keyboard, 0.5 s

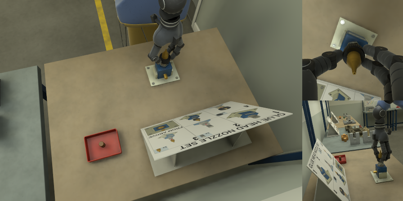R 70 625 450, 1 100 -1, 81 0 59, 36, tips 0 -30 176, 15 29 178, -15 29 178. Camera 763, 2 92 38, 100 -2 0

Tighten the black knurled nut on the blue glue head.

> d1 f1 w2 e51 x15 thumb 0 -3 1 index 0 2 0 middle 0 1 0
